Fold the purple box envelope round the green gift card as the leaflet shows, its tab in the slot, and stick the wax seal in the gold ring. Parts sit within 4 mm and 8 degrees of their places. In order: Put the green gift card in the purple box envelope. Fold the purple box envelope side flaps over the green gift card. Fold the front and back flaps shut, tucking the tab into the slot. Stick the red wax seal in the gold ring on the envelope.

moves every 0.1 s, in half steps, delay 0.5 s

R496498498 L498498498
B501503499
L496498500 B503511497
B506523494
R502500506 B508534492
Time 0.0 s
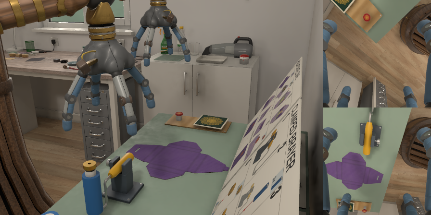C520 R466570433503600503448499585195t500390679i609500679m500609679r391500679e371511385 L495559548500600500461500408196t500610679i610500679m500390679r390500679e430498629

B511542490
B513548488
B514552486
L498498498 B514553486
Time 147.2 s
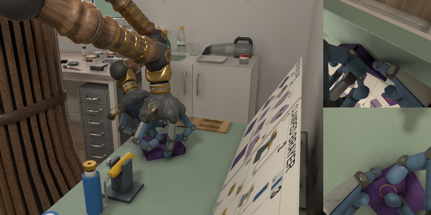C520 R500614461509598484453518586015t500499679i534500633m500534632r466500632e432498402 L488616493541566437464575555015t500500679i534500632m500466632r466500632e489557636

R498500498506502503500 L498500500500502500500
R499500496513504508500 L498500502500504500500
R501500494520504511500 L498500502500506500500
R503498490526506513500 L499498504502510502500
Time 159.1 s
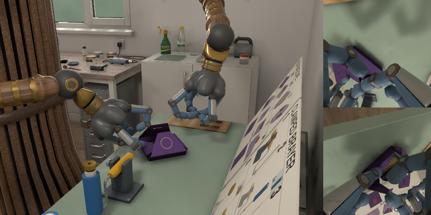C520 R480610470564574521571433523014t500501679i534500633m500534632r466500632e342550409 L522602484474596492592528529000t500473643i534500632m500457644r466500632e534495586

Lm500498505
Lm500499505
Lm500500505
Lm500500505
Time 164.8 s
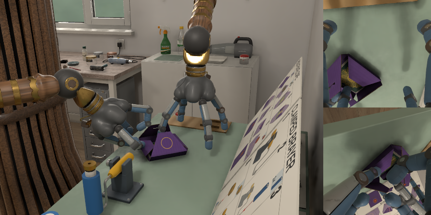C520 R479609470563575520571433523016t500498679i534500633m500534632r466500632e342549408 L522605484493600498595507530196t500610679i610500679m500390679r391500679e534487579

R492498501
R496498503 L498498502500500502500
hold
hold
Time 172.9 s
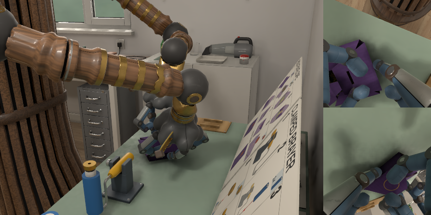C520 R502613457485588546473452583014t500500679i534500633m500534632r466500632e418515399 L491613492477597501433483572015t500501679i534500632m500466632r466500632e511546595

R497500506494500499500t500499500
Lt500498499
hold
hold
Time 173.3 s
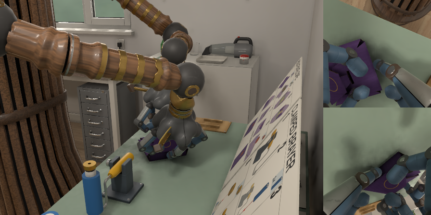C520 R502613458487591540472458586014t500500679i534500633m500534632r466500632e418513398 L491613491477597501433484572016t500501679i534500632m500466632r466500632e511546595

R498500502498496498500t500501500 L498500502495498495500t500498499
R498500502494492497500e515486504 L497500505488498489500e497502525
R499498504489490495500 L495500507484498484500
R499496504487492494500 L495500505481496482500
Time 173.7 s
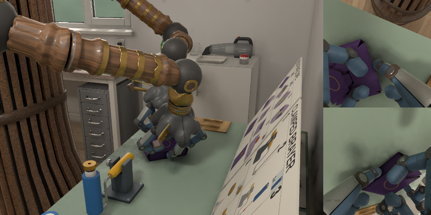C520 R502613459487592537471461588015t500499679i534500633m500534632r466500632e419512398 L491613491477597501433484572016t500501679i534500632m500465632r466500632e511546595

R499498506485492494500 L495500505479496481500
R499500504483490494500 L495502505479496479500
R497500505483490492500 L495502505479494479500
R497500505483492490500 L495502505479494481500
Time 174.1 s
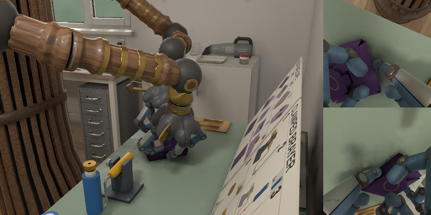C520 R502614459487593533467464588015t500500679i534500633m500534632r466500632e421509398 L491613492483598495431491572015t500500679i534500632m500465632r466500632e510547600

R497498505481492491500 L494502503481496482500
R497498506481492491500 L494502503484498484500e486508530
R497500506483494492500m500501500 L496500503488498487500
R497500505485498492500 L498498502491498493500
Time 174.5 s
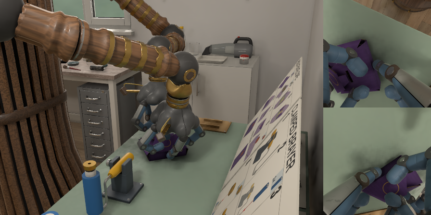C520 R502614459490597521460476588015t500500679i534500633m500534632r466500632e424505398 L491614492498598480429513569015t500500679i534500632m500465632r466500632e505551611

R497500505487500492500t500502499 L498500500495500497500
R497500505489500493500e515488508
R498500502494500497500
L498498500
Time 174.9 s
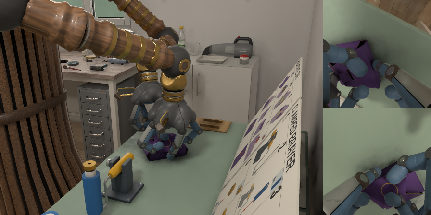C520 R502614459496600507453492588015t500499679i534500633m500534632r466500632e427501399 L491614492511594467430531564015t500500679i534500632m500465632r466500632e502553618

hold
hold
R496498503496500499500
R496500503494500497500 Lt500498498
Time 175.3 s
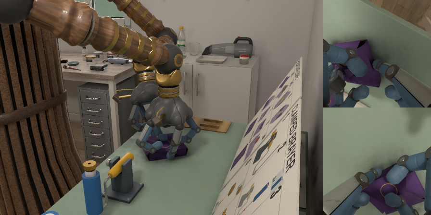C520 R502614459501600498453502588015t500500679i534500633m500534632r466500632e429498400 L491614492514592464431535563016t500500679i534500632m500465632r466500632e501553619

R497500505494500497500 L500500500
R498500502494500497500 L500500498
R498500502494500497500 Lt500498499
R496500503495500497500t500502499 Lt500497498
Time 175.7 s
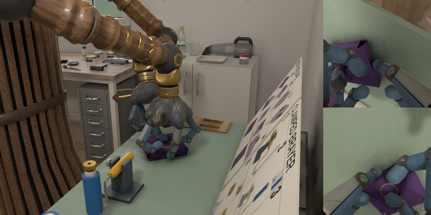C520 R502614459502600497453504588015t500500679i534500633m500534632r466500632e429498400 L491614492514593465431534563016t500500679i534500632m500465632r466500632e501553619

Rm499500500
R498498502498500498500
Rt500502498 Lt500496498
hold
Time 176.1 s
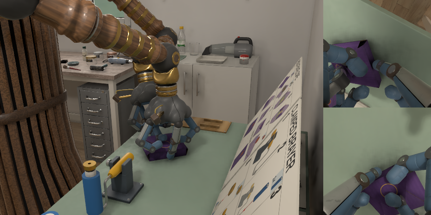C520 R502614459504600492453509588015t500500679i534500633m500534632r466500632e431497401 L491614492514593465431534563015t500500678i534500632m500465632r466500632e501553619

hold
Lt500498500
Rt500504498m501500500 Lt500499500
Lt500501501
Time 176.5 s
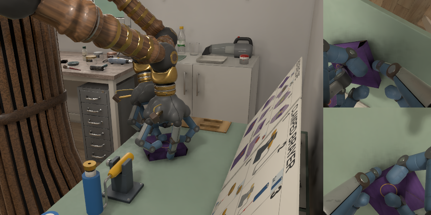C520 R502614460505599490453511588015t500499679i534500633m499534632r466500632e431497401 L491614492514593465431534563014t500499677i534500632m500465632r466500632e501554619

R498498502498500498500
R496498503495500497500 Lt500501500
R496498503494500497500
R498500502494500497500
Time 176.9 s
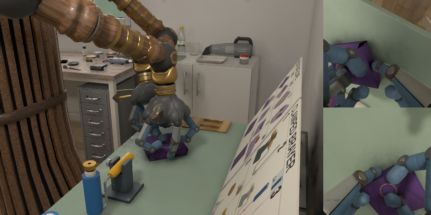C520 R502614460505599490453511588016t500499679i534500633m499535632r466500632e431497401 L491614492514593465431534563013t500498678i534500632m500465632r466500632e501554619

R498500502494500497500t500503499 Lt500499500
R496498503494500497500
hold
R498500500t500502499
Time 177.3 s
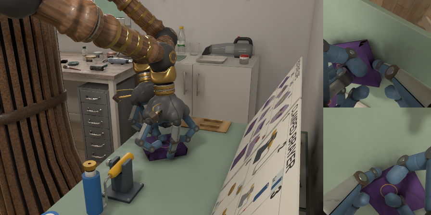C520 R502614460507599488453514587015t500500678i534500633m500534632r466500632e432497402 L491614492514593465431534563016t500500679i534500632m500465632r466500632e501553619

hold
Rm499500501 Lt500500499
Lt500501500
R498500498504500501500 L498500502t500499499
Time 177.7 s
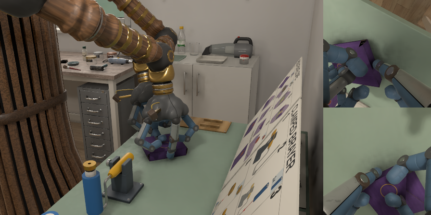C520 R502614460509598484453518587014t500500679i534500633m500534632r466500632e433497403 L491614492514592465431534563016t500500679i534500632m500465632r466500632e501553619

R499500496511500505500 L497500506
R501496492515502508500 L493496511
R503492490517504508500t500500499 L494492513
R500484486515510508500t500498501m501500500 L498488514499508496500
R494476487515518506500 L504484516499520492500t500500501
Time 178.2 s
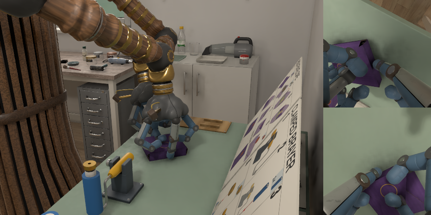C520 R502614460508599485453517587014t500501679i534500633m500534632r466500632e432497402 L491614492514592464431534563016t500501679i534500632m500465632r466500632e501553619

R488468486519530505500e462500475 L513478518497538490500
R477464483523542505500e447506469 L521476521494554489500
R470468484525552505500e433514465 L529480520494562489500t500501500
R462478489523558503500e425522466 L534484515492564489500t500502501
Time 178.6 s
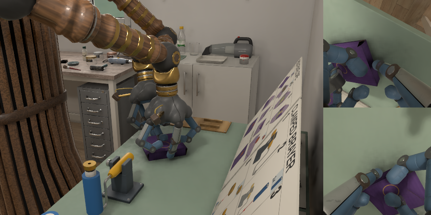C520 R502612458502600497456504590013t500502678i534500633m500534633r466500632e428498399 L490613494514592464433536565015t500500678i534500632m500465632r466500632e501552622

R461482493520560499500e417528469 L538488511493568491500t500501500
R459486496520558497500e411528472 L540490509493568493500t500500499
R460492503520552497500e416530479 L538492501494560497500t500499499
R463498509516546496500 L536496495494552499500
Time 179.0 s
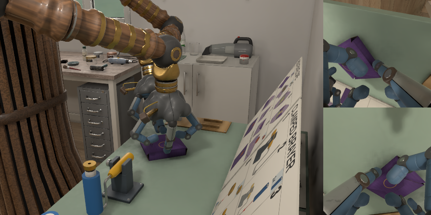C520 R498605455499599513485487598015t500500679i534500633m500534632r466500632e416498392 L495609498508590457464543583015t500500679i534500632m500465632r466500632e511537630

R465500511513542494500 L535498489494550499500e542416452
R467502513513538492500 L532500485494546501500e535432445
R467502513511536492500 L530500484494542501500
R468504515511538492500 L530500484494542501500e500528472
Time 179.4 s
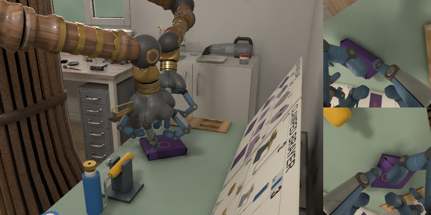C520 R490602455509596526528473592015t500500679i534500633m500534633r466500632e397504386 L502607500490588453509548587016t500500679i534500632m500465632r466500632e523513631

R468508520513540490500 L528502482494546501500e485574480
R471512526513542488500 L529504478494550501500e479594467
R474520532512546486500 L526510470494554503500e485582435
R477530537512552484500e413600558 L523518459495560505500e496554398
